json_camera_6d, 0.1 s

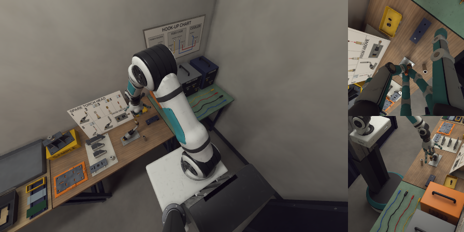R -279 -30 912, -15 40 90, 20 91 -37, 4, tips 0 -10 146, 95 -31 143, 6 9 147, -6 7 147, -90 -30 145. Base. Camera 1006, 0 -56 -83
{"arm": {"position": [-0.279, -0.030, 0.912], "rotation": [0.967, -0.125, 0.221, 0.201, 0.907, -0.371], "gripper": 0.004, "thumb": [0.000, -0.010, 0.146], "index": [0.095, -0.031, 0.143], "middle": [0.006, 0.009, 0.147], "ring": [-0.006, 0.007, 0.147], "little": [-0.090, -0.030, 0.145]}, "base": [0.000, 0.000, 0.000]}

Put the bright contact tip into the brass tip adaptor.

{"arm": {"position": [-0.300, -0.009, 0.893], "rotation": [0.889, -0.362, 0.280, 0.453, 0.777, -0.437], "gripper": 0.000, "thumb": [0.000, 0.004, 0.138], "index": [0.100, -0.032, 0.140], "middle": [-0.001, -0.002, 0.139], "ring": [0.002, -0.004, 0.139], "little": [-0.090, -0.030, 0.145]}, "base": [0.000, 0.000, 0.000]}
